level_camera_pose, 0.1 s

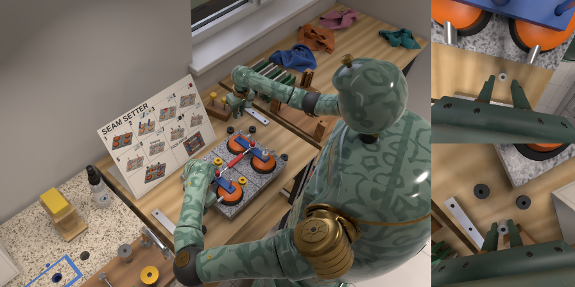R 118 1065 1054, -1 100 0, -86 -1 -51, 21. L -32 1063 600, 0 100 0, 72 0 -69, 35. Base. Camera 1123, 2 77 64, 100 -2 0
R529766513499600500414499449021 L492766400500600500572500431035 B500500500

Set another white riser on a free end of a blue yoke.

R529755508499600500414499449017
